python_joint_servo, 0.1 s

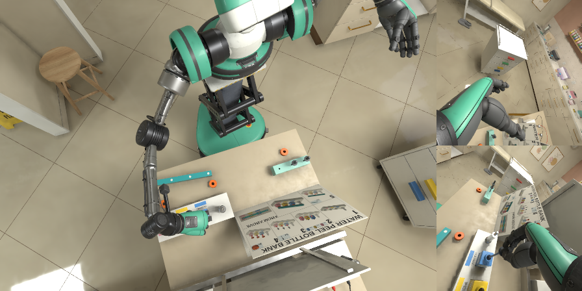R joints 57 51 -15 65 86 -102 -65, 529 -416 232, 2 3 -100, 40 91 3, 3, tips 16 38 124, 24 57 125, 6 54 125, -10 42 59, -21 41 54. L joints 52 117 2 133 -84 75 -26, 384 315 545, 86 -39 -34, -22 -87 44, 96, tips 15 12 123, 21 -106 124, 4 -106 125, -13 -107 122, -28 -104 102. Torso joints 295. Base. Camera 543 -349 1110, -24 12 -96, 45 89 0
right.servo_j([0.999, 0.885, -0.270, 1.133, 1.493, -1.773, -1.129])
right.gripper.move(0.003)
right.move_thumb(0.016, 0.038, 0.124)
right.move_index(0.024, 0.057, 0.125)
right.move_middle(0.006, 0.054, 0.125)
right.move_ring(-0.010, 0.042, 0.059)
right.move_little(-0.021, 0.041, 0.054)
left.servo_j([0.911, 2.047, 0.040, 2.323, -1.460, 1.314, -0.461])
left.gripper.move(0.096)
left.move_thumb(0.015, 0.012, 0.123)
left.move_index(0.021, -0.106, 0.124)
left.move_middle(0.004, -0.106, 0.125)
left.move_ring(-0.013, -0.107, 0.122)
left.move_little(-0.028, -0.104, 0.102)
torso.move(0.295)
base.move(0.000, 0.000, 0.000)

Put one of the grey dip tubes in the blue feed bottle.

right.servo_j([0.949, 0.885, -0.258, 1.138, 1.498, -1.742, -1.153])
right.gripper.move(0.000)
right.move_thumb(0.016, 0.042, 0.123)
right.move_index(0.023, 0.053, 0.124)
right.move_middle(0.006, 0.051, 0.124)
right.move_ring(-0.010, 0.042, 0.057)
right.move_little(-0.021, 0.041, 0.052)
